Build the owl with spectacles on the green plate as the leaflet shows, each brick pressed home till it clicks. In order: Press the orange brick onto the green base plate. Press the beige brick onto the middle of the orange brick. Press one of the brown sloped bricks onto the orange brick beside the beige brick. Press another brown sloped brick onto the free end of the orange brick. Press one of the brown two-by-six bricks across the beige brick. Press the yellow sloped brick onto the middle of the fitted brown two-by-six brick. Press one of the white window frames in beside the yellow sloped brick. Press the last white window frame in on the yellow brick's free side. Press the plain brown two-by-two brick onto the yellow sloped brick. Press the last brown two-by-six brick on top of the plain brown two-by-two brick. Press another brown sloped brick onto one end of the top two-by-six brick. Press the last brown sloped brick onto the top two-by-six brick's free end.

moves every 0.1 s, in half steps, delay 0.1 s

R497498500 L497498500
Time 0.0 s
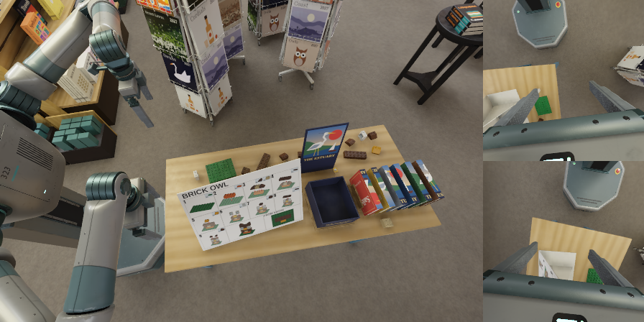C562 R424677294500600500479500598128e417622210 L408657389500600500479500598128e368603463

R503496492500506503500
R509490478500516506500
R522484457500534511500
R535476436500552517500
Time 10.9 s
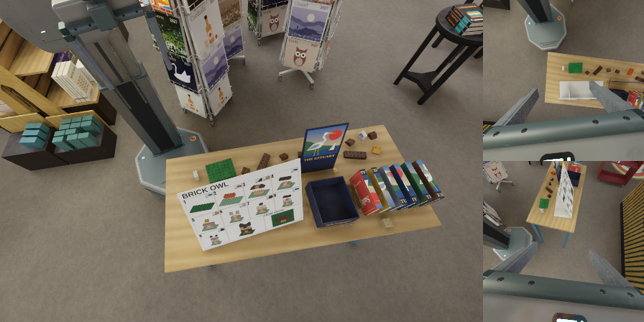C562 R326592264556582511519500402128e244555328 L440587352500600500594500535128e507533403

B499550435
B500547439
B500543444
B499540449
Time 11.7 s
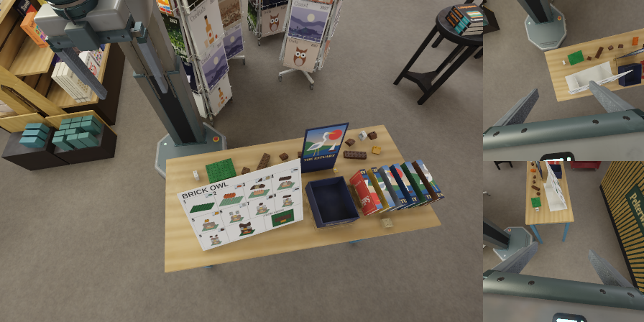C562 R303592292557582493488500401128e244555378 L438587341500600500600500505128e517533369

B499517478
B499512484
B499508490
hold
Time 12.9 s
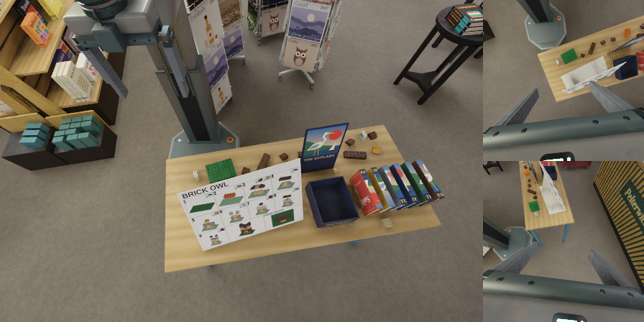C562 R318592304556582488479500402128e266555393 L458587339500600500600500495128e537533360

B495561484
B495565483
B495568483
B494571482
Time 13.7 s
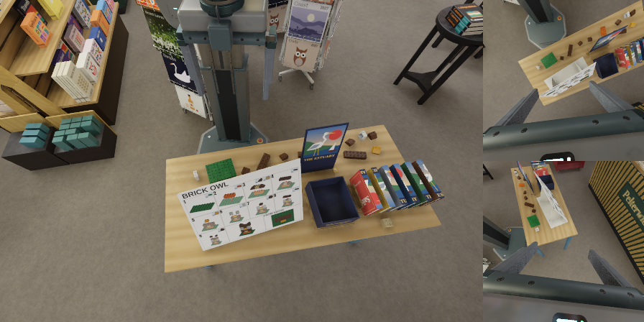C562 R361592315554582482468500405128e318555410 L503587336500600500599500485128e584533348

B495566483
B495562484
B495558485
B495553487
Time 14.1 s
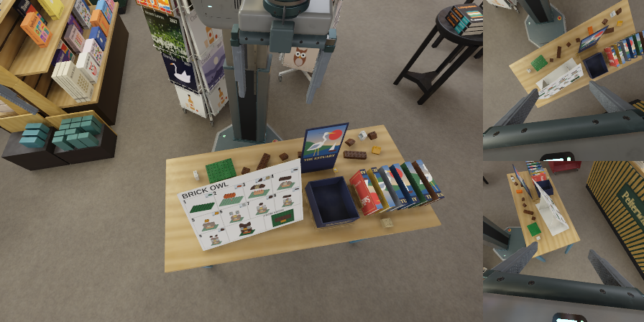C562 R378592318553582480464500407128e342555416 L521587333500600500598500481128e605533341

B496546488
B497539490
B497532492
B498524494
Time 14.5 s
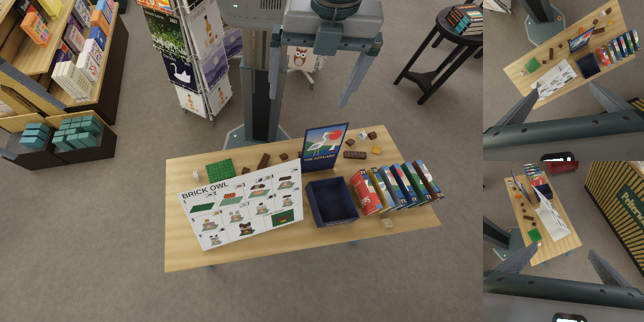C562 R392591320552582478462500408128e358555419 L535587331500600500597500478128e618533336

B498516496
hold
hold
hold
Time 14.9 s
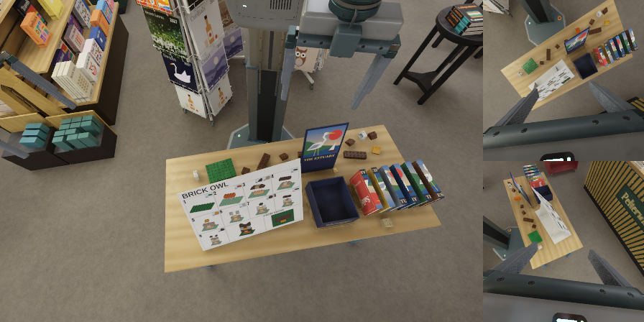C562 R395592321552582478461500408128e362555420 L538587331500600500597500477128e622533335

hold
hold
hold
hold
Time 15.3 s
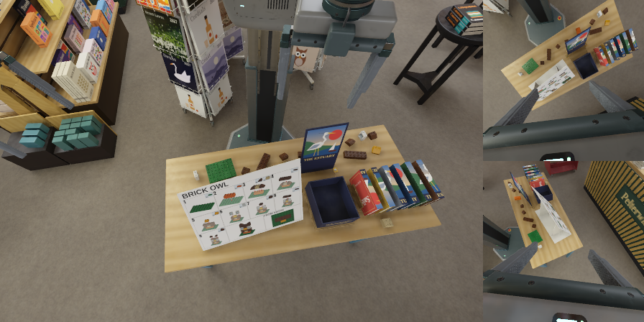C562 R394592321553582478461500408128e362555420 L537587331500600500597500477128e621533335

hold
hold
hold
B499498503
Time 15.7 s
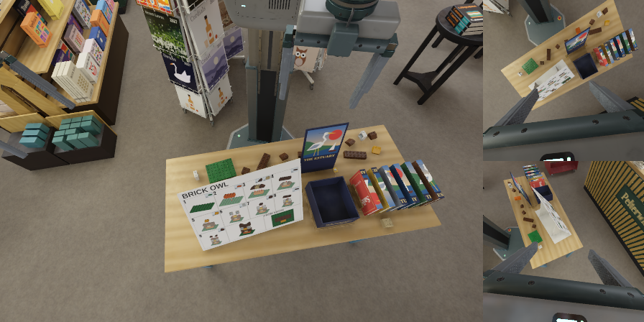C562 R394592321552582478461500408128e362555420 L538587331500600500597500477128e622533335

B496490515
B492480531
B489475539
B490479532
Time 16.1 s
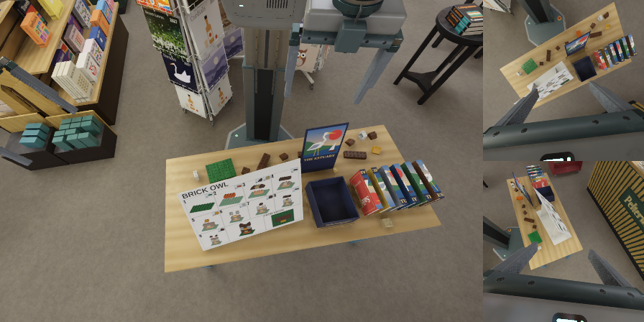C562 R400592315554582482468500405128e359555412 L542587336500600501599500485128e625533347

B495489516
hold
hold
hold
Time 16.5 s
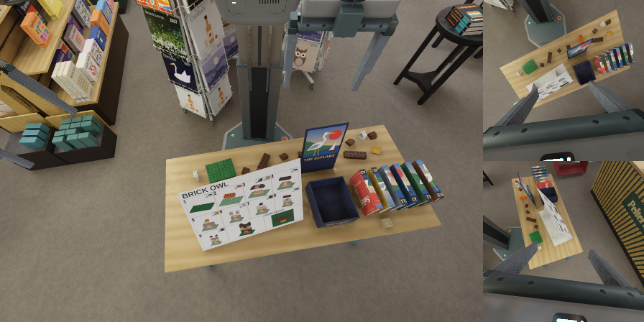C562 R401592314555582483471500404128e358555409 L542587338500600500599500487128e625533352

hold
hold
hold
hold
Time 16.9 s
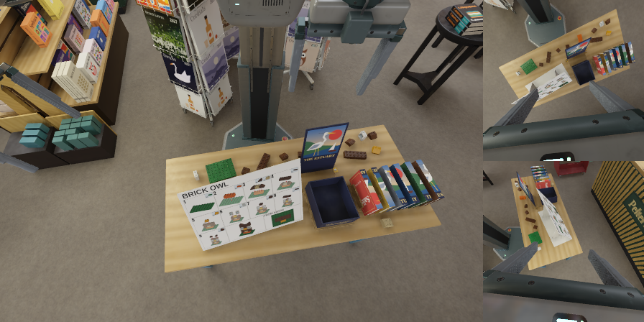C562 R401592315554582483471500404128e358555409 L542587339500600500599500487128e626532352

hold
hold
hold
hold
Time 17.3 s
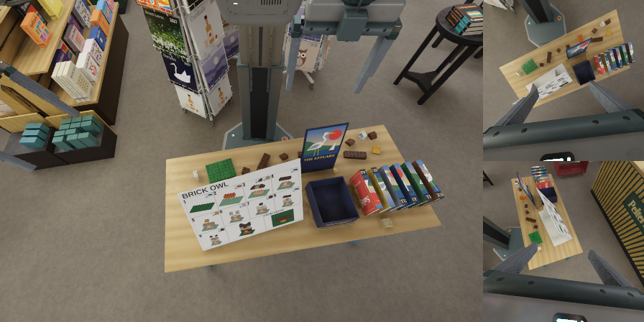C562 R401592314555582483471500404128e358555409 L542587338500600500599500487128e625533352

hold
L497514497497510500460
L492536489496520501460
L483570480493536501460
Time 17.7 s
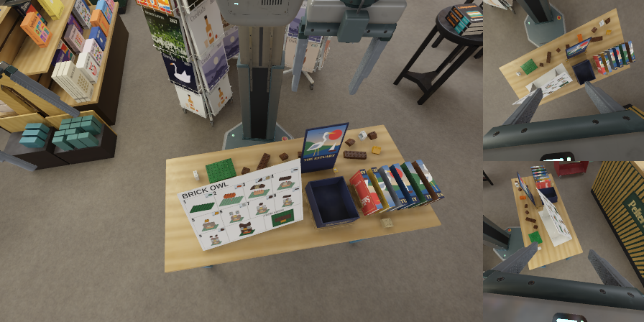C562 R401592314555582483471500404128e358555409 L542589338500600499599500483088e625534351

L476598478493546501464
L466622494494548503500e477574473
R504498502 L459636515499544501500e472578471
L454640541503532500500
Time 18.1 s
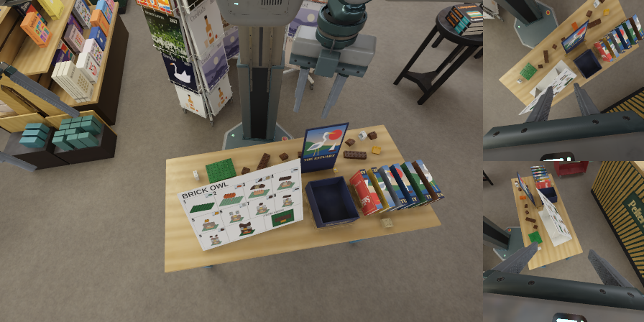C562 R401592314554582483471500404128e358555409 L537607335499600497591500459052e622545347

L453640564506518497500
L456634581507506496500
L461632593511496495500
L470626601514488495500
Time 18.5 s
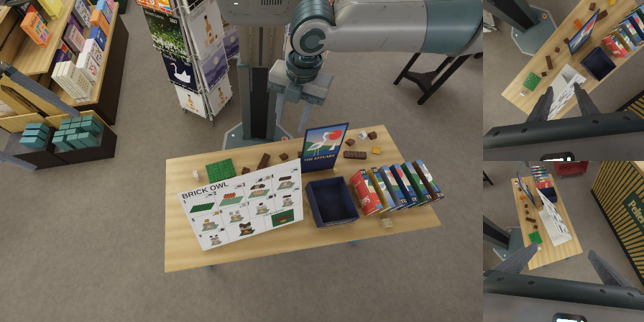C562 R401592314555582483471500404128e358555409 L529630347501600501588499453052e613558342

L479624608516482493500e449588485
L496622614519472493500e465588495
L514618616519464493500e487594507
L539614613517458495500
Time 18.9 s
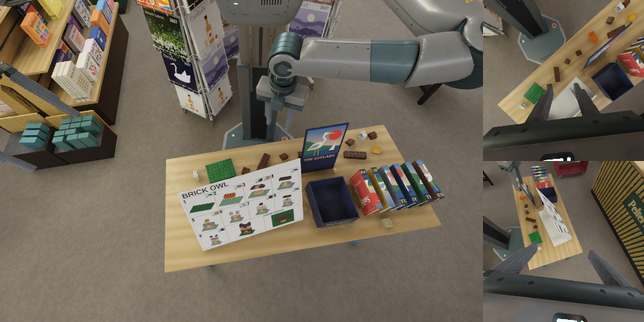C562 R401592314555582483471500404128e358555409 L527653367505599512595500468052e606573340

L560608606514456497500
L584604594508458500500
L602600580501462501500
L616596563493468501500
